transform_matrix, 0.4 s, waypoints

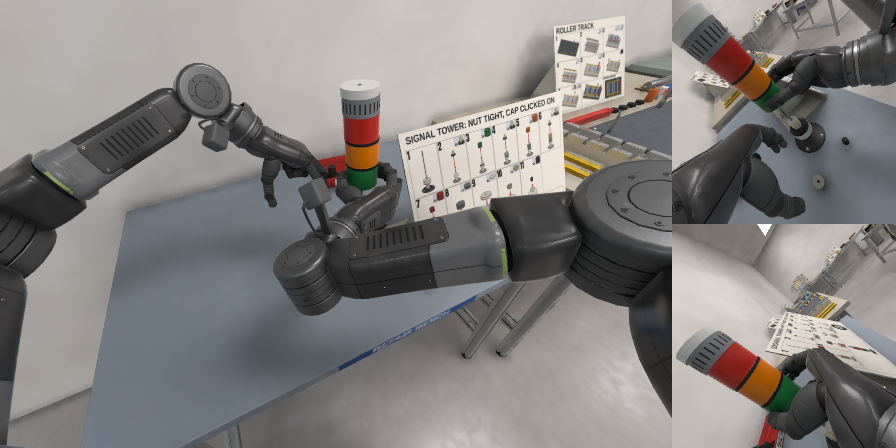R 583 81 211, 94 35 -2, 35 -94 1, 48, tips 14 15 124, 23 79 125, 6 79 126, -10 43 56, -22 41 51. L 568 207 157, 0 0 -100, -45 89 0, 74, tips 15 -2 125, 23 -92 125, 7 -91 125, -10 -40 66, -21 -39 59. Base. Head 13 31. Camera 183 23 463, 71 20 -67, 23 -97 -4
right matrix: 0.018 0.352 0.936 0.583 0.015 -0.936 0.352 0.081 1.000 0.008 -0.022 0.211; gripper: 0.048; thumb: 0.014 0.015 0.124; index: 0.023 0.079 0.125; middle: 0.006 0.079 0.126; ring: -0.010 0.043 0.056; little: -0.022 0.041 0.051
left matrix: -0.891 -0.454 -0.004 0.568 -0.454 0.891 0.000 0.207 0.004 0.002 -1.000 0.157; gripper: 0.074; thumb: 0.015 -0.002 0.125; index: 0.023 -0.092 0.125; middle: 0.007 -0.091 0.125; ring: -0.010 -0.040 0.066; little: -0.021 -0.039 0.059
base: 0.000 0.000 0.000
head: 0.234 0.544

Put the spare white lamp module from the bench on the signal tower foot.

right matrix: 0.017 0.353 0.936 0.583 0.016 -0.936 0.353 0.081 1.000 0.009 -0.022 0.201; gripper: 0.034; thumb: 0.018 0.060 0.108; index: 0.022 0.055 0.119; middle: 0.006 0.057 0.119; ring: -0.010 0.043 0.055; little: -0.021 0.041 0.051
left matrix: -0.891 -0.454 -0.004 0.567 -0.454 0.891 0.000 0.207 0.004 0.002 -1.000 0.156; gripper: 0.057; thumb: 0.015 -0.011 0.125; index: 0.023 -0.086 0.125; middle: 0.006 -0.086 0.125; ring: -0.010 -0.040 0.065; little: -0.021 -0.039 0.058
